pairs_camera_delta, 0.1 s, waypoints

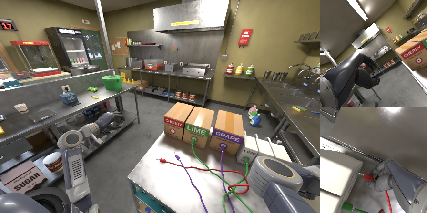R 597 358 528, -45 31 84, 59 80 2, 8, tips 22 33 125, 24 62 128, 1 51 123, -10 43 55, -22 42 51. L -228 94 613, 34 31 89, -33 92 -20, 29, tips 15 -25 125, 24 -69 126, 7 -69 125, -10 -40 66, -22 -39 59. Base. Camera 639, 0 -87 -49

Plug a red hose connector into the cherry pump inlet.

R: position x=+1 y=+3 z=+3 rotation rx=+3.4 ry=+0.1 rz=-2.2 grip=-8 thumb thumb_x=-1 thumb_y=+38 thumb_z=-18 index index_x=-4 index_y=-27 index_z=-11 middle middle_x=+3 middle_y=-11 middle_z=-6 ring ring_x=+0 ring_y=+0 ring_z=+0 little little_x=+0 little_y=+0 little_z=+0 | L: position x=+0 y=+0 z=+0 grip=+1 thumb thumb_x=-1 thumb_y=+0 thumb_z=+0 index index_x=+0 index_y=-1 index_z=+0 ring ring_x=+0 ring_y=+0 ring_z=+0 little little_x=+0 little_y=+0 little_z=+0 | base forward=+0 left=+0 turn_left=+0.0
